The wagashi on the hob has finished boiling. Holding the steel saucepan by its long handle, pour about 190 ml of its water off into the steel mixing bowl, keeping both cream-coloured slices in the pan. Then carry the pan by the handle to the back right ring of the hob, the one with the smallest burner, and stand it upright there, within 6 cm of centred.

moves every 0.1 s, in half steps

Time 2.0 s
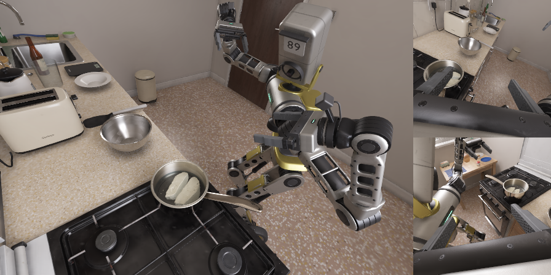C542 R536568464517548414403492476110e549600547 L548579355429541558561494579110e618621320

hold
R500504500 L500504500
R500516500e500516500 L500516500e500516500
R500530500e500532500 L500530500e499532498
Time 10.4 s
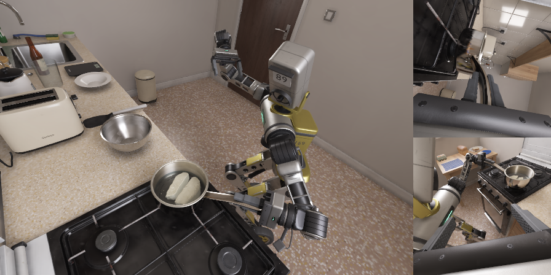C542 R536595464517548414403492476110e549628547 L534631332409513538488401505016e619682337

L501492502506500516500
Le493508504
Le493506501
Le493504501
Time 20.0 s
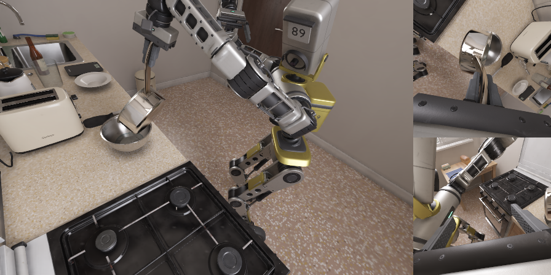C542 R536557464517548414403492476110e549589547 L462565405469594513413467535012e533555373

hold
hold
hold
hold
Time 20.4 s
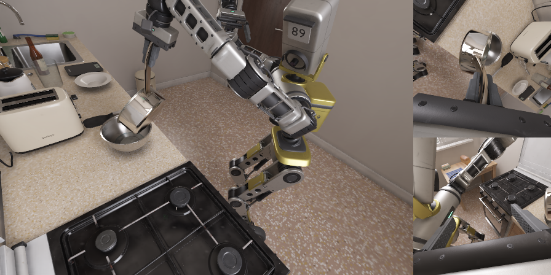C542 R536557464517548414403492476110e549589547 L462565405469594513413467535012e533555373

hold
L504494499
L509494498501500504500
L514494495502500509500
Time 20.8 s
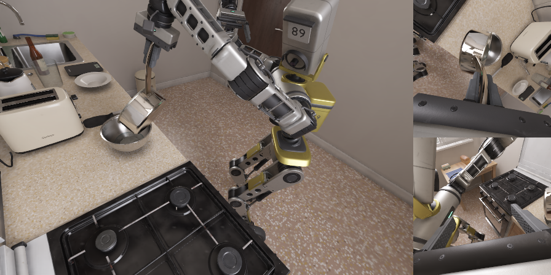C542 R536557464517548414403492476110e549589547 L463565404468594513413465535012e533555371

L520496493505502512500
L529498488508502515500
L535500485507500517500
L541502480507498520500
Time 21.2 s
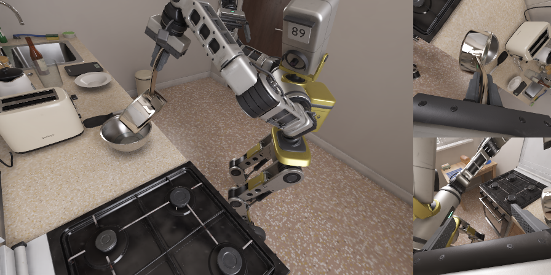C542 R536557464517548414403492476110e549589547 L468566402459590516417456534012e537558356

L544504477510500523500
L546506473511500522500
L543508467511500522500
L538510461508498525500
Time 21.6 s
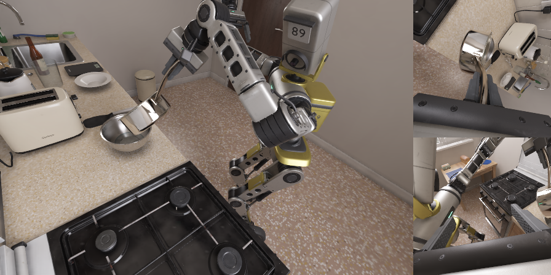C542 R536557464517548414403492476110e549589547 L478569396446581522424442530012e546565339

L534512457510496526500
L534518451510496526500
L530522447511496528500
L525526441512494529500
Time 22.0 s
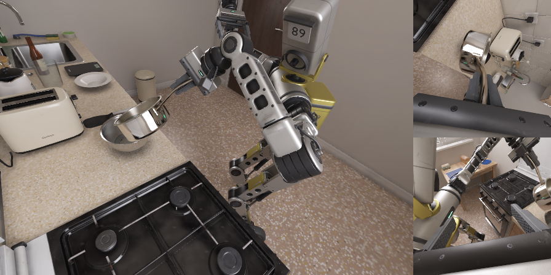C542 R536557464517548414403492476110e549589547 L485575383430567525437425522012e559577324

L524530436512494532500
L523534432509492532500
L519534428511492533500
L514538424511492533500
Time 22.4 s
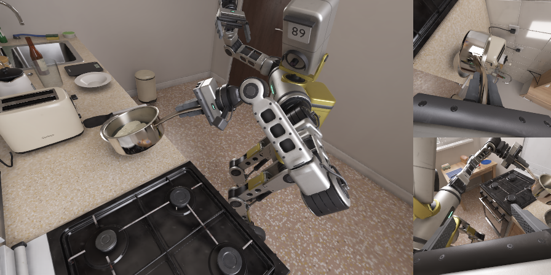C542 R536557464517548414403492476110e549589547 L489583370417551524451414514012e578595315

L511542421509490535500e596570491
Re498498501 L508546418509490535500e593568506
L507550417509490535500e594562516
L507552420509490537500e588552524
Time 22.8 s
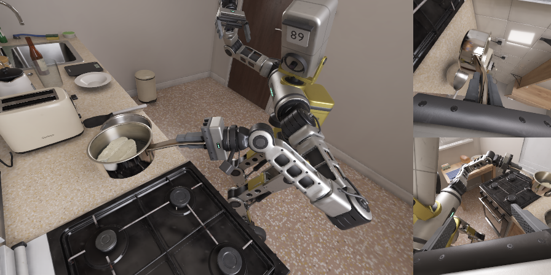C542 R536557464517548414403492476110e549590546 L491597349407530519470405505012e601610315

L504558419508490536500e575546530
L498552422505490533500e555534529
L496552426505490530500e537526524
L495548433505490527500e522518516
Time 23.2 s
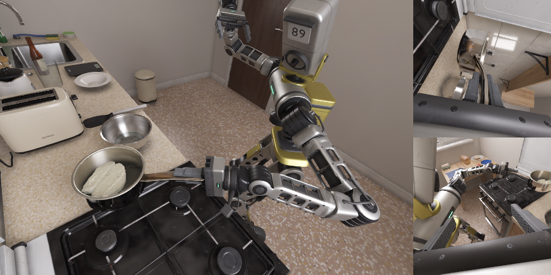C542 R536557464517548414403492476110e549589547 L490611332402514512486401500014e614617320

L493540437504492523500e511504506
L492528443503492521500e503496500
L492520446500490518500e497502500
L492512454500492516500e491518502
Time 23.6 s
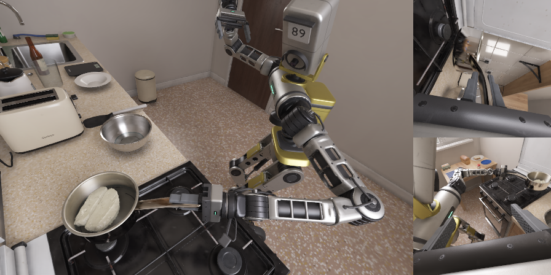C542 R536557464517548414403492476110e549589547 L489620320401508507491400499017e616615319

L491506465501494513500e487544509
L492500473501494513500e489562515
L495496473e488564516
L497496479499496511500e490560516
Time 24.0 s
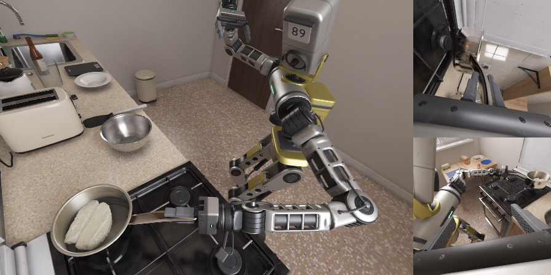C542 R536557464517548414403492476110e549589547 L486624312400508503492400498017e613618319

L500494484e493554517
L502490490e496550517
L502488496e496548517
Le496542514
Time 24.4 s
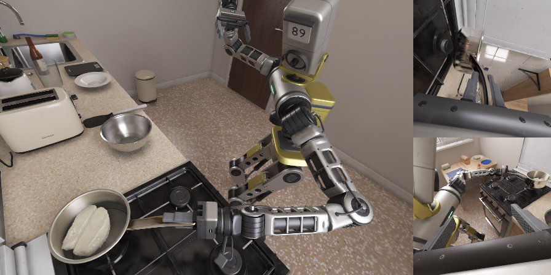C542 R536557464517548414403492476110e549589547 L486625310400508502492400499017e612620320

L503488500499498511500e498536513
Le499538514
L503486503498500513500e499538514
Le499540514
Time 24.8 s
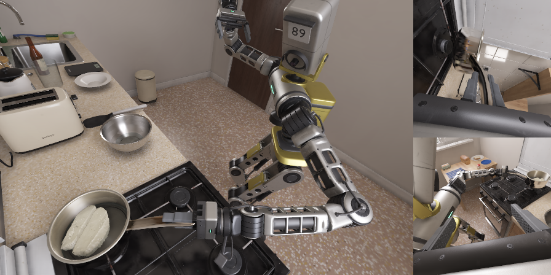C542 R536557464517548414403492476110e549589547 L485625310400507502493400499017e612620320

Le499538514
L504488502498498510500e499536514
L504488502e499538514
Le499540514
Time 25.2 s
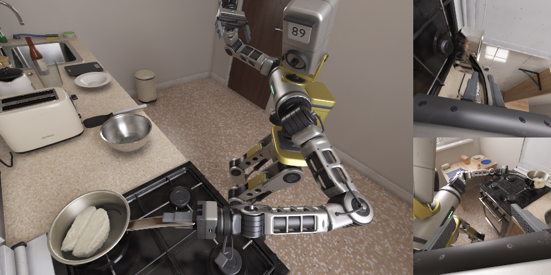C542 R536557464517548414403492476110e549589547 L486625310400508502492400500017e612620320

hold
hold
L504496502
L504508502
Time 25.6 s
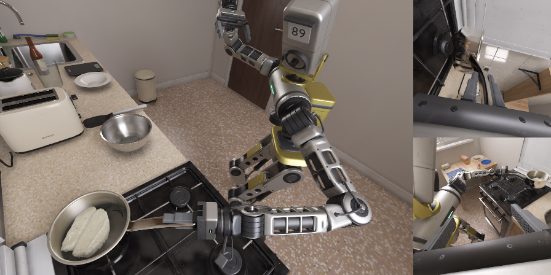C542 R536557464517548414403492476110e549589547 L486626310400507502493400500017e612621320

L503516503
L503518503
L503516503
L503512500
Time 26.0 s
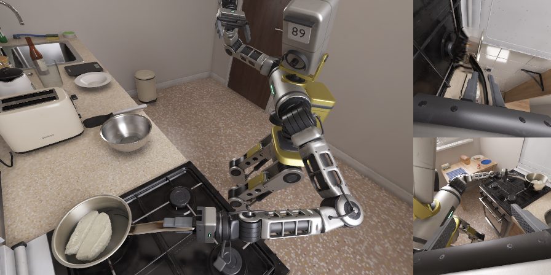C542 R536557464517548414403492476110e549589547 L486632310400507502493400500017e612627323

L503506500
L503502503
L503498503
L501498502500500497540
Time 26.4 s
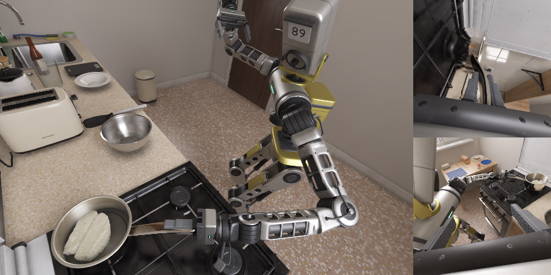C542 R536557464517548414403492476110e549589547 L486634310400507501493400500020e611631324

L501496502500500497540
L501504502500500503530
L500502500
hold
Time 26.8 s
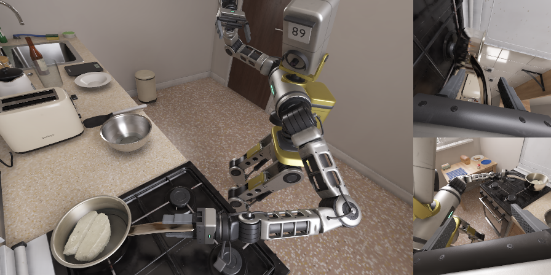C542 R536557464517548414403492476110e549589547 L486633310400507501493400500066e611629323

hold
hold
hold
hold
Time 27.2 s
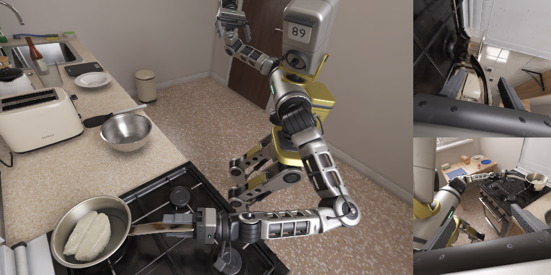C542 R536557464517548414403492476110e549589547 L486633310400507501493400500066e612629324

hold
L503502497
hold
L502502499
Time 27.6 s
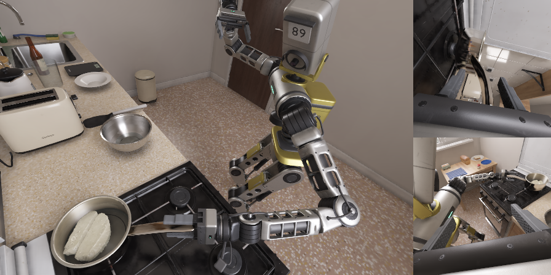C542 R536557464517548414403492476110e549589547 L486634310400507501493400500066e612630324

hold
hold
L511498501500500500522
L528496499500500500528
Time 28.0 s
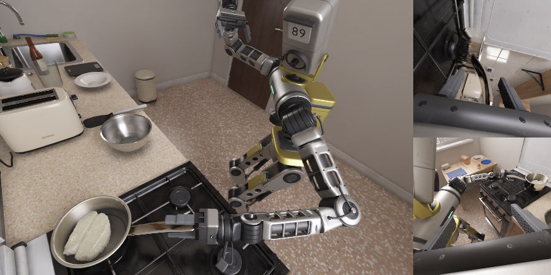C542 R536557464517548414403492476110e549589547 L487634310400507501493400500067e613630324

L552492499
L574486499500500500505e563508533
L589474499e574506542
L594462498500500500505e574500545
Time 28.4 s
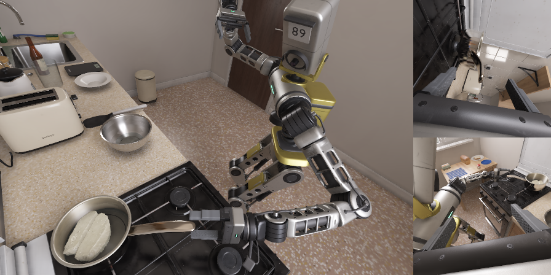C542 R536557464517548414403492476110e549589547 L505629309400507501493400500104e626631331

L581450498e561488537
L561444500500502500506e545480524
L537454500e526482512
L518470500e514488504
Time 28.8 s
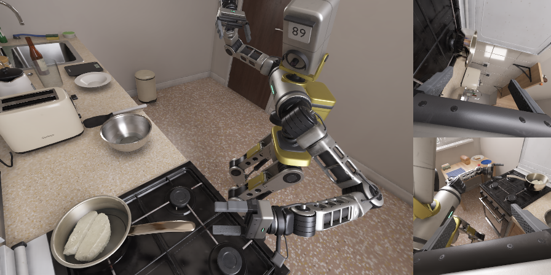C542 R536557464517548414403492476110e549589547 L517619309400508502492400501110e637627337

L506484500e506494500
hold
hold
hold
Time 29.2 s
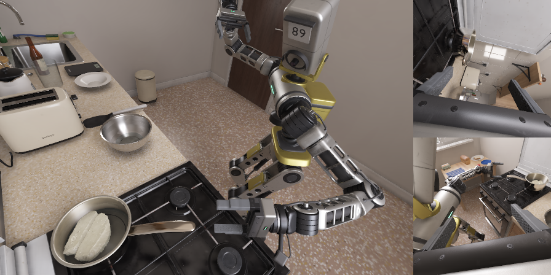C542 R536557464517548414403492476110e549589547 L517618309400508502492400500110e637627337

L500500500
hold
hold
hold
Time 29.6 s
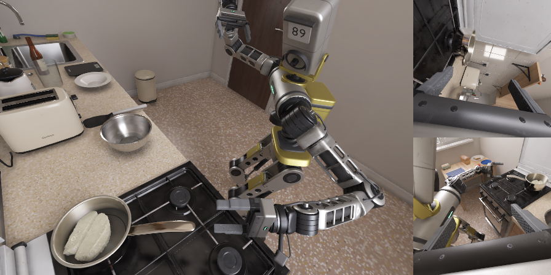C542 R536557464517548414403492476110e549589547 L517618309400508502492400500110e637627337

hold
hold
hold
hold
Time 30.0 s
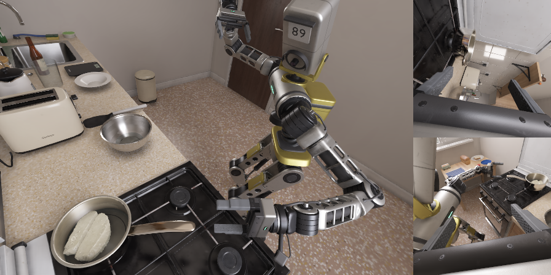C542 R536557464517548414403492476110e549589547 L517618309400508502492400500110e637627337

hold
hold
hold
hold
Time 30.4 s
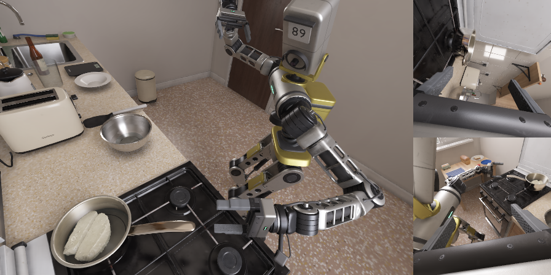C542 R536557464517548414403492476110e549589547 L518618309400508502492400500110e637627337

done
